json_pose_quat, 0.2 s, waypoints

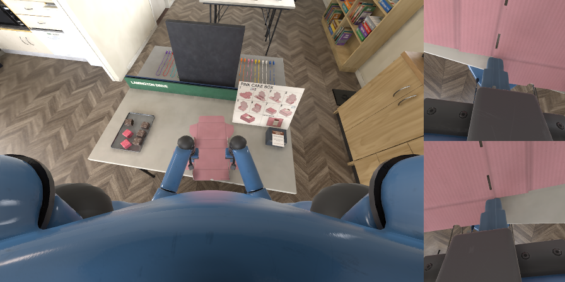R 382 -121 104, 0 0 -100, 1 -100 0, 0. L 381 119 103, 0 0 -100, 1 -100 0, 0. Base. Head 0 63. Camera 92 0 919, 45 0 -89, 0 -100 0
{"right": {"position": [0.382, -0.121, 0.104], "rotation": [0.002, -1.000, -0.003, 0.000], "gripper": 0.000}, "left": {"position": [0.381, 0.119, 0.103], "rotation": [0.002, 1.000, 0.003, -0.002], "gripper": 0.000}, "base": [0.000, 0.000, 0.000], "head": [0.000, 1.100]}

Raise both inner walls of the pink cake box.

{"right": {"position": [0.401, -0.163, 0.101], "rotation": [-0.001, -1.000, -0.003, 0.000]}, "left": {"position": [0.400, 0.161, 0.101], "rotation": [0.000, 1.000, 0.003, -0.002]}}
